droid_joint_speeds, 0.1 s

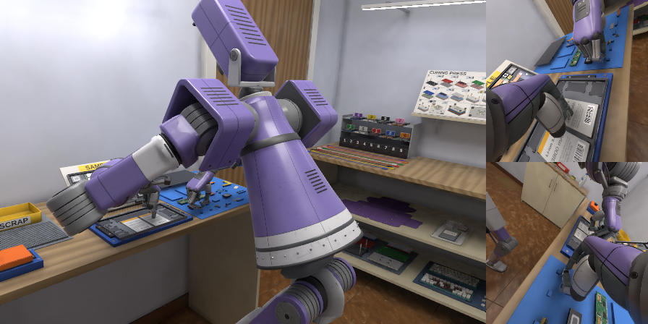R joints 68 49 -63 118 78 -62 -35, 369 -69 819, 0 -1 -100, -2 100 -1, 3, tips 18 33 107, 18 58 108, 6 43 68, -10 41 60. L joints 59 54 -56 128 43 -59 20, 407 100 829, 1 -1 -100, -70 71 -2, 0, tips 21 -44 80, 18 -43 123, 7 -43 74, -10 -40 66. Torso joints 414. Base. Camera -536 728 1316, 64 -72 -25, -74 -67 5

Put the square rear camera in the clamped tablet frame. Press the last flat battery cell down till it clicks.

[0.04, 0.01, 0.02, 0.03, 0.04, -0.04, 0.03, 1.00, 0.000, 0.000, 0.000, 0.000, 0.000, 0.000, 0.000, 0.000, 0.000, 0.000, 0.000, 0.000, -0.03, 0.01, -0.01, -0.02, -0.02, 0.04, -0.01, 1.00, 0.000, 0.000, 0.000, 0.000, 0.000, 0.000, 0.000, 0.000, 0.000, 0.000, 0.000, 0.000, -0.001, 0.000, 0.000, 0.00]
